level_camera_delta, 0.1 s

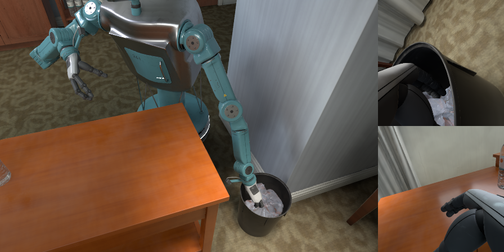R -327 595 779, 77 62 -16, -24 5 -97, 96, tips 15 -12 123, 21 106 124, 4 106 125. L 317 1186 653, 12 95 28, -55 -17 82, 57, tips 2 -9 123, 21 -79 127, 4 -83 129. Camera 1401, 1 72 70, 100 -1 0

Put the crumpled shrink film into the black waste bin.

L500500500500500500516t500501500i500484499m500483498
